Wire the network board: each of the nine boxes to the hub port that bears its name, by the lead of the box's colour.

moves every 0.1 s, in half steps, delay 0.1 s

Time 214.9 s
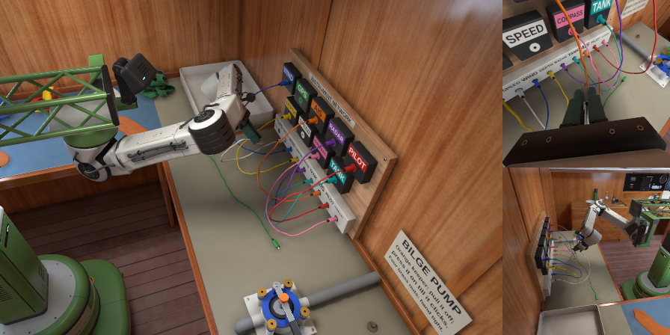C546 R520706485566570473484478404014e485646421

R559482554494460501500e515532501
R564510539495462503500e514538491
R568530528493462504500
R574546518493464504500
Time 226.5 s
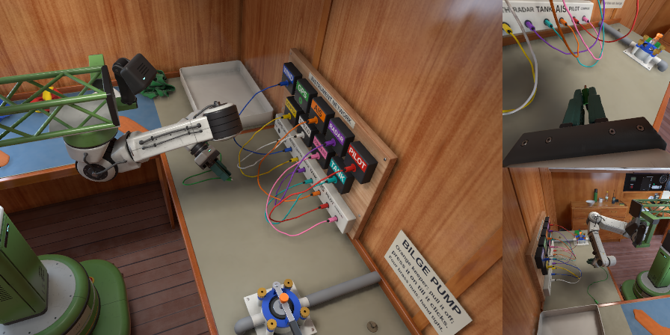C546 R493743474573552456474462411014e490659447

R478490613480482504500e465498608
R478488613480482502500e455488609
R481486615482480502500e450492599
R481488615482480502500e456506586
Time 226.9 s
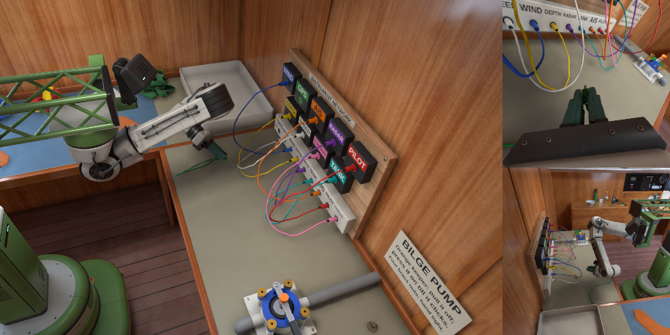C546 R488741498578548459487449415014e483659471

R481488615480480504500
R483488615480480504500
R499488615480480502500
R521490612478478503500
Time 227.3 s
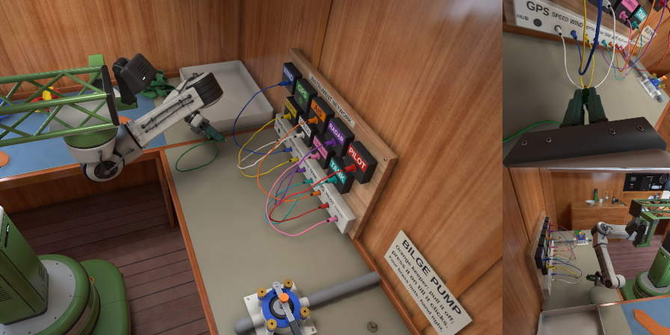C546 R485738523582545464500437422014e473661488

R549492600476476503500
R573494586476476503500
R592498574478476503500e498520509
R603500559482478502500
